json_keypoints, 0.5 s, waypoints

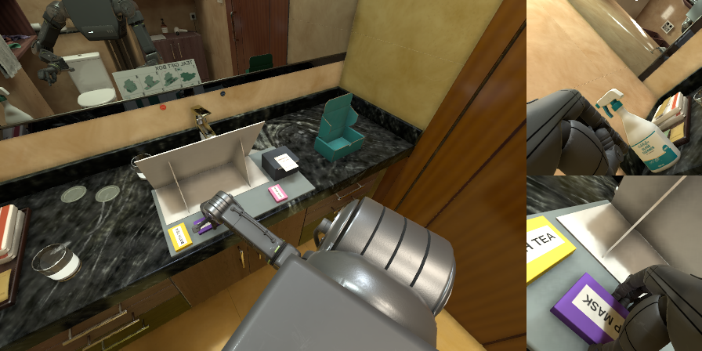R 514 -308 24, 0 0 -100, 95 -31 0, 50, tips 14 10 104, 17 73 105, 3 73 106, -10 72 103, -23 69 92. L 466 241 180, 70 2 -71, -71 -3 -70, 0, tips 18 -36 68, 15 -37 103, 5 -37 63, -8 -34 56, -19 -33 50. Base. Head -53 45. Camera 101 -64 693, 43 -56 -71, -80 -60 0
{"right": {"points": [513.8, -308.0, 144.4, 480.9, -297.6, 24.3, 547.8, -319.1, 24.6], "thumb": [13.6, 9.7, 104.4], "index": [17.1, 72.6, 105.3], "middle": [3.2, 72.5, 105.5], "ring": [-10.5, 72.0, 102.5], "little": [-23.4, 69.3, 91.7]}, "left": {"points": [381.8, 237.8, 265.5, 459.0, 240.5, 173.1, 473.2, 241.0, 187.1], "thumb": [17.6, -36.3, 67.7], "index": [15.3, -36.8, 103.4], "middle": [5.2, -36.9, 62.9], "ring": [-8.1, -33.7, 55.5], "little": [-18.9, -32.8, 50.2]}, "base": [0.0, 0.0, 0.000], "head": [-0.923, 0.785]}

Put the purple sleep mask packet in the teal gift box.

{"right": {"points": [513.8, -308.0, 164.4, 487.8, -299.8, 44.3, 540.8, -316.8, 44.6], "thumb": [12.6, 21.7, 103.4], "index": [17.1, 66.4, 105.3], "middle": [3.4, 69.4, 105.2], "ring": [-10.4, 70.1, 102.5], "little": [-23.3, 68.9, 91.7]}, "left": {"points": [381.6, 238.0, 265.5, 458.8, 240.6, 173.1, 473.0, 241.2, 187.2], "thumb": [18.1, -37.4, 67.5], "index": [14.4, -39.0, 104.4], "middle": [5.0, -36.4, 63.0], "ring": [-7.9, -33.6, 55.6], "little": [-18.7, -32.8, 50.9]}, "base": [0.0, 0.1, 0.000], "head": [-0.909, 0.786]}
